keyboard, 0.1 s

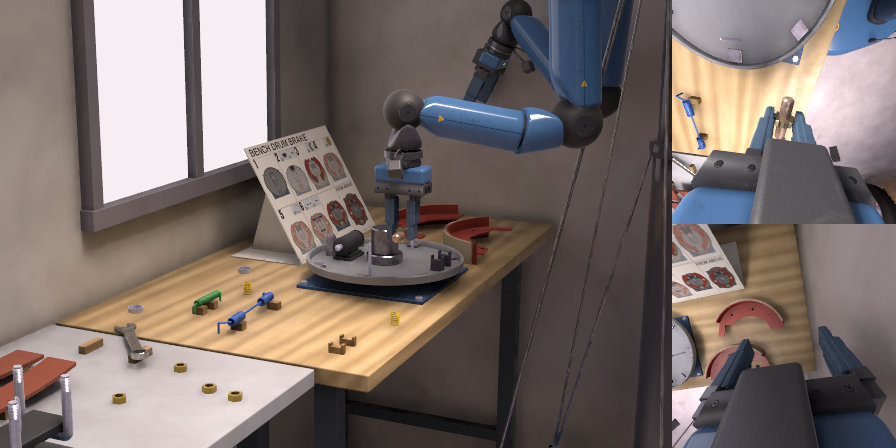R 340 320 2684, -38 91 18, 43 0 90, 94. L 122 479 1970, 0 100 -1, 91 0 -41, 28. Base. Camera 1412, 0 23 97, 100 0 0

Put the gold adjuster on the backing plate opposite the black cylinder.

L> d12 w21 x28
